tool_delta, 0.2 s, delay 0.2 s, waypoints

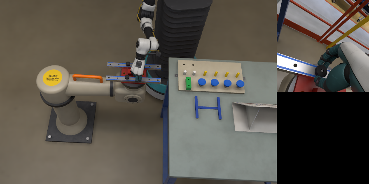R 47 1611 971, 1 100 0, -28 0 -96, 24, tips 16 29 124, 24 67 125, 7 68 126, -10 43 57, -22 42 51. Base. Camera 2524, 2 88 47, 100 -2 0

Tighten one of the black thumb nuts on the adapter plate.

R499500501500499604484t500511497i499493498m499492497r500500500l501499501 B500500500
